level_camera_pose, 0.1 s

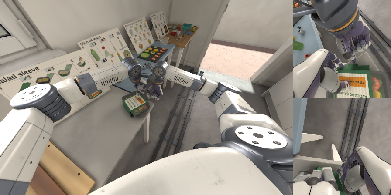R 9 499 418, -58 70 -42, 57 72 41, 0, tips 21 44 80, 18 45 124, 6 44 74, -10 40 66, -22 39 59. L -41 463 417, -14 94 -30, -40 -33 -85, 24, tips 14 -20 124, 15 -74 125, 7 -43 74, -10 -40 66, -21 -39 59. Base. Camera 1305, 0 76 65, 100 0 0
R502625355442570458557572541000t500500500i500500500m500500500r500500500l500500500 L490616354486594470460467415024t500500500i500500500m500500500r500500500l500500500 B500500500

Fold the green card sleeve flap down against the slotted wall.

R503624355442570458557572541000i500502500 L489617355487595470464468412009t500492499i500501500
